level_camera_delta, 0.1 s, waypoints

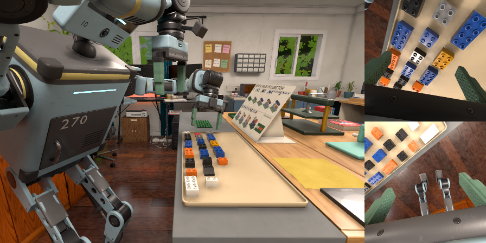R -28 28 478, 0 100 0, -41 0 -91, 110. L 105 199 745, -15 95 -29, 94 22 26, 110. Base. Camera 1097, 0 24 97, 100 -1 0

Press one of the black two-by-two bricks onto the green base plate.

R500500500 L493501477507512496500 B500499500
